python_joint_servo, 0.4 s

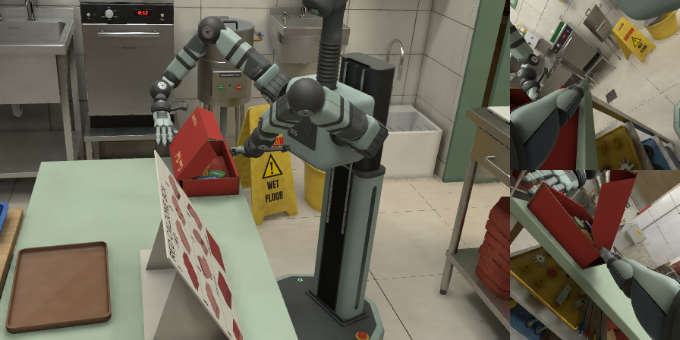R joints 143 35 -32 101 -60 -37 -78, 435 -316 880, 11 26 -96, 36 89 28, 27, tips 47 87 63, 23 124 76, 4 129 86, -15 122 82. L joints 126 12 55 133 7 6 -69, 264 -88 856, -1 -12 -99, 9 99 -13, 23, tips 47 -87 63, 22 -121 81, 4 -125 91, -16 -122 80. Torso joints 622. Base. Camera 1161 1317 1674, -49 -75 -44, -85 53 5
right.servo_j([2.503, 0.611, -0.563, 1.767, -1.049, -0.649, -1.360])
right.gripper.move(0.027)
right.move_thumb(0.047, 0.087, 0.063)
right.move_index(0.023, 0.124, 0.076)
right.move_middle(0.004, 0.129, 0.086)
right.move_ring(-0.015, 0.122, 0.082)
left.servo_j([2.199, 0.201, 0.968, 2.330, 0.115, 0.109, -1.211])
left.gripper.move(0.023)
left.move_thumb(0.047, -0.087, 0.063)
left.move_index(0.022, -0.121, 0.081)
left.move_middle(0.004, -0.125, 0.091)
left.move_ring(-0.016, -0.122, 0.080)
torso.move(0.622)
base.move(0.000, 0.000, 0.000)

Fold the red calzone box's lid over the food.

right.servo_j([2.521, 0.566, -0.614, 1.852, -1.044, -0.626, -1.434])
right.gripper.move(0.011)
right.move_thumb(0.046, 0.087, 0.063)
right.move_index(0.029, 0.111, 0.090)
left.servo_j([2.197, 0.200, 0.966, 2.308, 0.117, 0.103, -1.195])
left.gripper.move(0.024)
left.move_middle(0.004, -0.129, 0.085)
left.move_ring(-0.025, -0.124, 0.077)
